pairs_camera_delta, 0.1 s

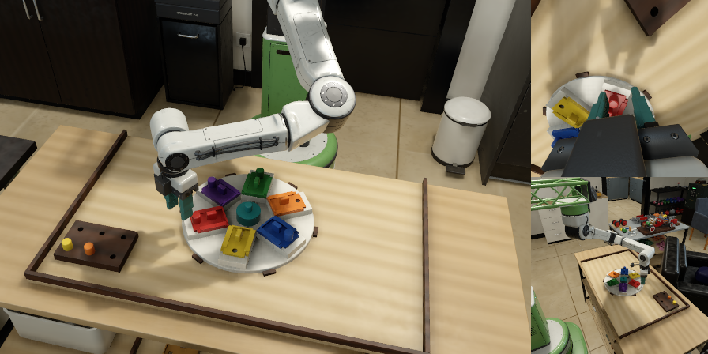R -200 72 1220, -3 74 67, -74 -47 49, 40. Base. Camera 986, 3 -74 -67

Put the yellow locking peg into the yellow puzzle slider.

position x=-65 y=+12 z=-11 | base forward=+0 left=+0 turn_left=+0.0
